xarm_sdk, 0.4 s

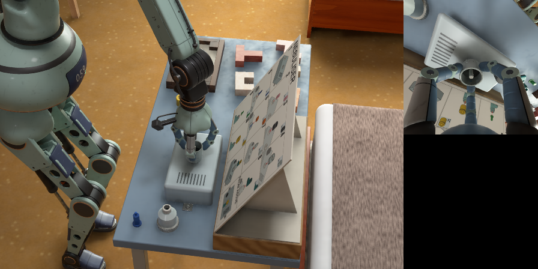R 451 -255 98, 0 1 -100, -7 100 1, 37, tips 0 -25 145, 24 12 146, -23 14 145. Base. Camera 690 -1358 1237, -14 71 -69, 98 18 -1
arm.set_servo_cartesian([451.3, -255.1, 98.3, 179.6, 0.0, -176.1])
arm.set_gripper_position(221)
arm.move_thumb(0.0, -25.4, 145.4)
arm.move_index(23.9, 12.0, 145.5)
arm.move_middle(-23.3, 14.0, 145.4)
base.move(0.0, 0.0, 0.0)

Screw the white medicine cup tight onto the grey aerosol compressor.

arm.set_servo_cartesian([451.3, -255.2, 99.3, 180.1, -0.3, -224.1])
arm.set_gripper_position(131)
arm.move_thumb(0.0, 0.1, 132.1)
arm.move_index(-10.1, -5.1, 123.5)
arm.move_middle(10.7, -6.0, 122.4)
